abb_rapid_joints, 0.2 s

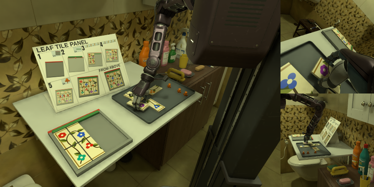R joints 50 69 -126 108 119 13 -72, 244 -232 30, 0 1 -100, 56 83 0, 45, tips 12 12 104, 19 69 105, 6 70 105, -8 36 47, -18 35 43. Torso joints 927. Base. Camera 229 502 577, 3 -83 -55, -100 -7 5
MoveAbsJ [50.5,68.9,-126.0,107.8,118.6,13.2,-71.7], vmax, fine, tool0;
g_MoveTo 45.3;
Set_thumb [12.4,11.6,104.4];
Set_index [19.3,69.3,105.5];
Set_middle [5.7,69.6,105.1];
Set_ring [-8.1,35.8,47.4];
Set_little [-18.2,35.2,42.8];
Set_torso [927.4];
Set_base [0.0,0.0,0.0];

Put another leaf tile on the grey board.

MoveAbsJ [54.8,70.5,-129.5,110.8,123.1,13.2,-75.9], vmax, fine, tool0;
g_MoveTo 30.5;
Set_thumb [13.2,27.5,102.2];
Set_index [18.8,63.0,105.1];
Set_middle [5.3,61.2,103.7];
Set_ring [-8.2,35.1,47.9];
Set_little [-18.0,35.2,42.8];
Set_base [-0.1,0.0,0.0];
